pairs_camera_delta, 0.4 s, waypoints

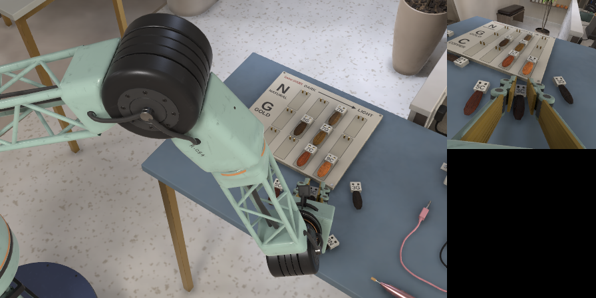R 224 100 1252, 28 -28 92, 95 22 -22, 24. Camera 1082, -3 -62 -78

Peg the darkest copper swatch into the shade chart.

position x=-12 y=-39 z=-10 rotation rx=+0.0 ry=+1.1 rz=+2.1 grip=-24
